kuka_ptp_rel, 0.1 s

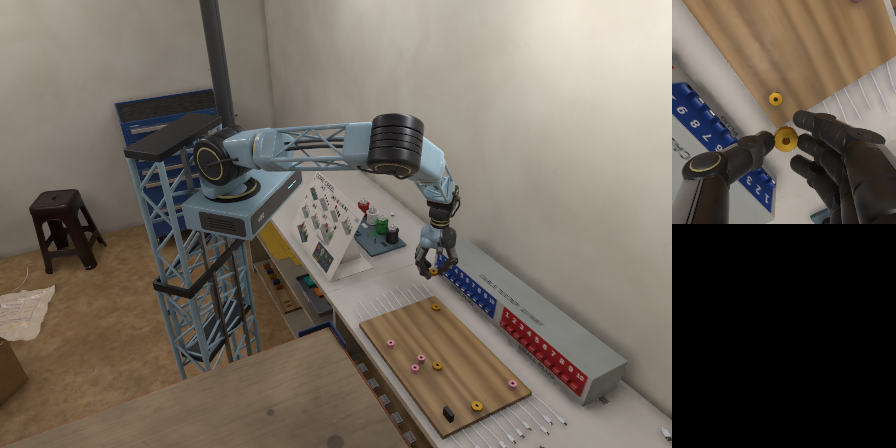R joints 12 74 51 106 -82 50 -105, 615 276 177, -1 0 -100, -99 -16 1, 25, tips 0 -23 175, 30 19 177, 0 25 178, -30 20 177. Torso joints 796. Base. Camera 759 -1016 1156, -30 79 -53, 94 34 -2

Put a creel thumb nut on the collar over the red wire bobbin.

PTP_REL {A1 -2.25, A2 0.12, A3 0.22, A4 0.53, A5 -0.67, A6 0.18, A7 -0.05}
GRIP(10.3)
